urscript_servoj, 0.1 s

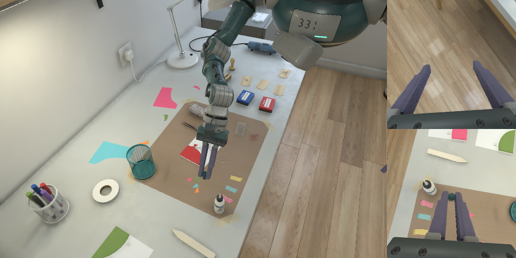R joints 45 20 -45 72 26 -66 -151, 520 -150 906, 55 5 -83, 9 -100 0, 12. L joints -13 63 10 107 -103 64 -21, 343 331 942, 44 -29 -85, -48 -87 5, 80. Torso joints 622. Camera 890 33 1533, -59 -34 -73, -46 89 -4
servoj([0.7882, 0.3459, -0.7886, 1.2482, 0.4621, -1.1542, -2.6277]) # right
rq_move(216) # right
servoj([-0.2313, 1.1001, 0.1760, 1.8624, -1.7975, 1.1173, -0.3580]) # left
rq_move(0) # left
set_torso([0.622])

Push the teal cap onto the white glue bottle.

servoj([0.8845, 0.2254, -0.8248, 1.0878, 0.4886, -1.1102, -2.7025]) # right
rq_move(255) # right
servoj([-0.2315, 1.1003, 0.1761, 1.8621, -1.7961, 1.1180, -0.3587]) # left
